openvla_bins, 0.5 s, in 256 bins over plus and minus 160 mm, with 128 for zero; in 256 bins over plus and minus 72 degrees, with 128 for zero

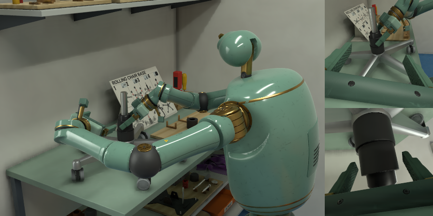R -157 61 1661, -76 60 24, -6 31 -95, 87. L -219 46 1409, 33 -13 93, 87 42 -25, 100. Base. Camera 750, -2 -95 -31

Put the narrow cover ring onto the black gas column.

180 105 125 128 128 128 201 128 128 128 128 128 128 232 128 128 128
